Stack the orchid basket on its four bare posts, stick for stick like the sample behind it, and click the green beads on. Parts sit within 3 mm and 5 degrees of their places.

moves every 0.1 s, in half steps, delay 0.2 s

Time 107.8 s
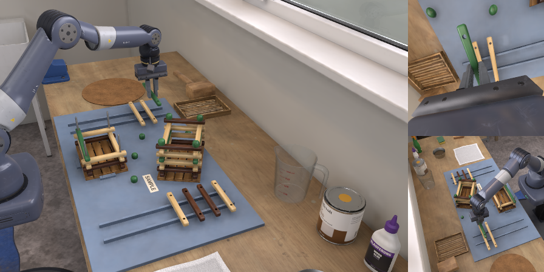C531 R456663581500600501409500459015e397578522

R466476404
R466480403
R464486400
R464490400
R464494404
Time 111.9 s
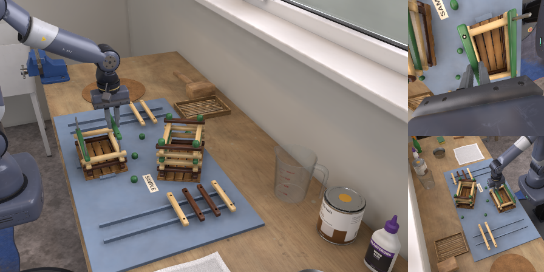C531 R434667525499600500409500459015e373557490

R498546500
R498536500
R498524498
R498514498
hold
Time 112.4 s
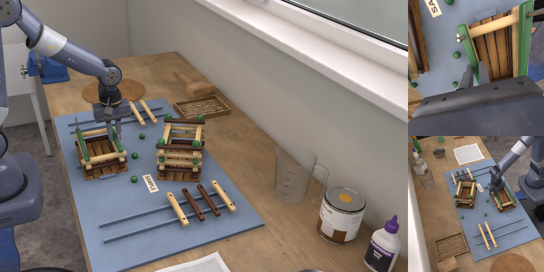C531 R434676525499600500409500459015e379559493

hold
hold
R498500500500502500512
hold
hold
R498502498
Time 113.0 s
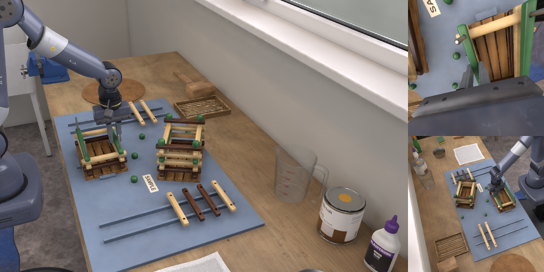C531 R434677526499600500408500460022e380559494

hold
hold
hold
R498486498500500498507
R498470498500500498513
R504446491
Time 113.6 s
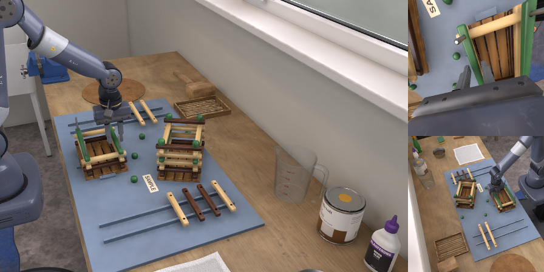C531 R434675525500600500408500460037e379559493

R512428482
R526424465
R538430447
R552448431
R559470425
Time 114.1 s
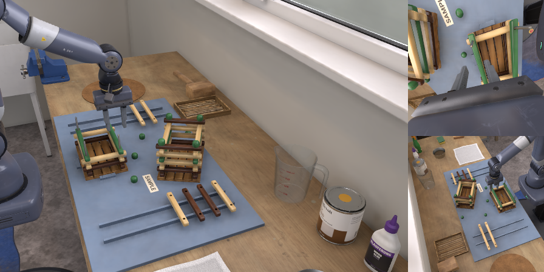C531 R441656516500600501408501460040e371556486

R562490421
R563500419498498500500
R565506418
R563510418
R563514419
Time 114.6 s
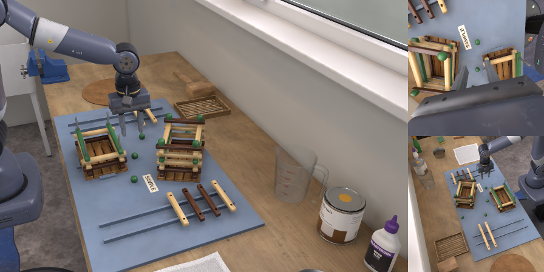C531 R457654497500600500409500459040e380558483

R562516421
R563522419
R562526421
R562532421
R559538425
